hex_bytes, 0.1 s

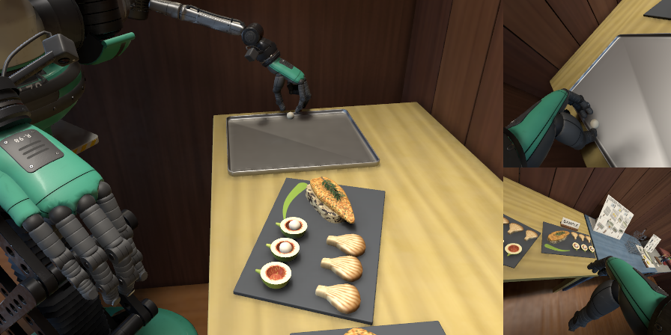R -171 277 311, 0 100 0, 85 0 -52, 96, tips 15 -12 123, 21 106 124, 4 106 125, -13 107 122, -28 104 102. L 90 463 1097, 0 100 0, -97 0 23, 28, tips 15 -25 124, 24 -68 126, 7 -68 125, -10 -40 66, -22 -39 60. Base. Camera 504, -2 51 86, 100 4 0

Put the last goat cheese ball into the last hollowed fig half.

8008008008008008000008008008008008008008008008008008008008008008008097FC83F800800800BEB7FD7EC7FF8008347F380081A800800800800800800800800800800
